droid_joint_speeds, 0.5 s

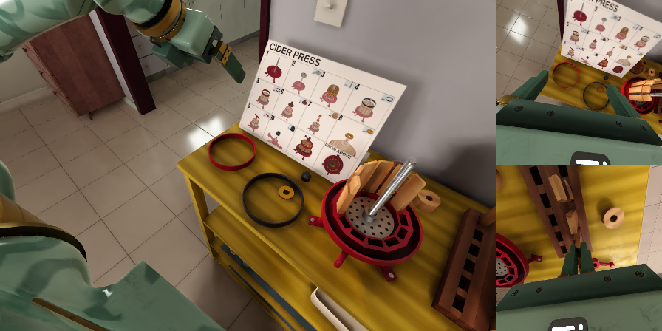R joints 96 58 -93 103 -124 102 23, 486 -304 927, 0 1 -100, -16 -99 -1, 7. L joints 101 80 -65 134 -135 103 21, 456 329 1131, 63 0 -77, -1 -100 0, 110. Torso joints 298. Base. Camera 147 43 1331, 55 37 -75, 55 -83 0

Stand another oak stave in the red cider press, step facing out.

[0.28, -0.10, 0.02, 0.07, 0.08, 0.29, -0.32, 1.00, 0.00, 0.00, 0.00, 0.00, 0.00, -0.01, 0.00, 0.00, 0.000, 0.000, 0.000, 0.000]
